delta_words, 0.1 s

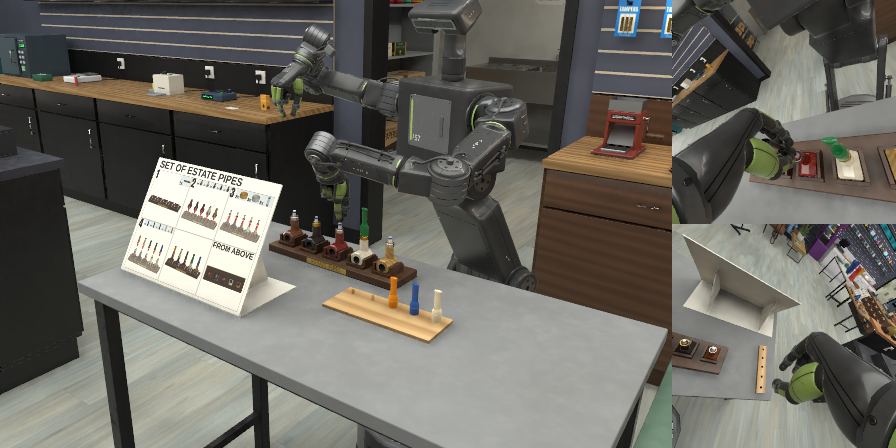R -133 290 1752, 0 100 0, -83 0 -56, 6, tips 15 32 124, 15 62 125, 7 44 74, -10 40 66, -21 39 59. L 14 504 1496, 3 100 4, -22 5 -97, 11, tips 15 -33 124, 24 -58 125, 6 -60 125, -10 -43 56, -22 -42 51. Base. Camera 642, 0 34 94, 100 -1 0

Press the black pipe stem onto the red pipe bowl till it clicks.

R right 0 close 1t500500500i500500500m500500500r500500500l500500500 L down 3 tipaway 0 close 10t501482494i498509496m500509496r500500500l501500501 B500500500
